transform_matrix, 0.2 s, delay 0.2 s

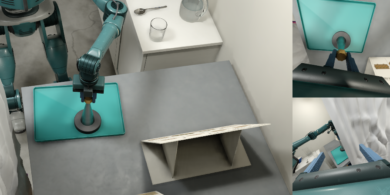R 358 -324 290, 57 82 -7, 80 -57 -17, 110. L 592 132 177, 0 0 -100, 35 94 0, 31. Base. Camera 1453 -144 1530, -49 30 -82, 35 93 13
right matrix: 0.183 0.802 0.569 0.358 -0.042 -0.572 0.819 -0.324 0.982 -0.174 -0.070 0.290; gripper: 0.110
left matrix: -0.938 0.346 0.002 0.592 0.346 0.938 -0.002 0.132 -0.003 -0.001 -1.000 0.177; gripper: 0.031
base: 0.000 0.000 0.000

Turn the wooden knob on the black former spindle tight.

right matrix: 0.183 0.802 0.569 0.358 -0.042 -0.572 0.819 -0.324 0.982 -0.174 -0.071 0.290
left matrix: -0.939 0.345 0.002 0.592 0.345 0.939 -0.002 0.132 -0.003 -0.002 -1.000 0.176; gripper: 0.046
